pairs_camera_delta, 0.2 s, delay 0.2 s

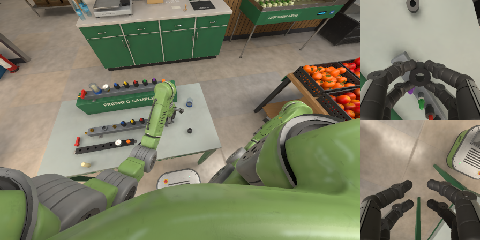R 479 85 716, 0 47 88, -81 51 -27, 22, tips 18 -19 146, 18 19 147, -18 19 146, -18 -19 146. L -64 -11 761, 1 47 88, -33 83 -44, 11, tips 19 14 146, 18 -13 146, -18 -15 146, -18 14 145. Base. Head -10 62. Camera 1643, 0 -47 -88

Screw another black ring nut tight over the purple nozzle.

R: position x=+0 y=+0 z=+0 grip=-1 thumb thumb_x=+0 thumb_y=+0 thumb_z=+0 index index_x=+0 index_y=-1 index_z=+0 middle middle_x=+0 middle_y=+0 middle_z=+0 ring ring_x=+0 ring_y=+0 ring_z=+0 | L: position x=-66 y=-37 z=+20 rotation rx=+0.0 ry=-14.9 rz=-27.2 grip=-11 thumb thumb_x=+0 thumb_y=-8 thumb_z=-3 index index_x=+0 index_y=+11 index_z=-4 middle middle_x=+0 middle_y=+11 middle_z=-4 ring ring_x=+0 ring_y=-10 ring_z=-4 | base forward=+0 left=+0 turn_left=+0.0 | head pan=-0.1 tilt=-0.1
